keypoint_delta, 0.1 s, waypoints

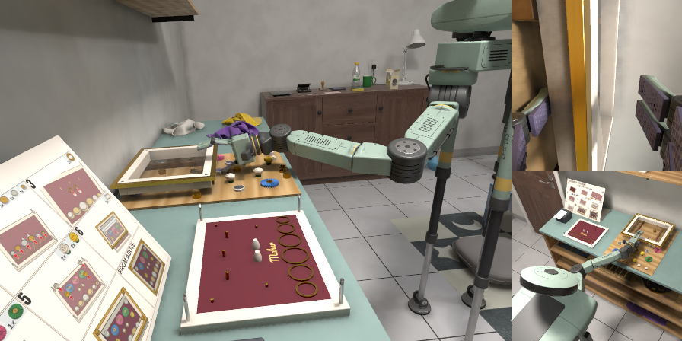R -173 321 983, -98 21 -8, -20 -98 -2, 80. Base. Camera 383, -2 35 94, 100 5 0

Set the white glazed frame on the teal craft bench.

R500500500493475500504524500 B500500500
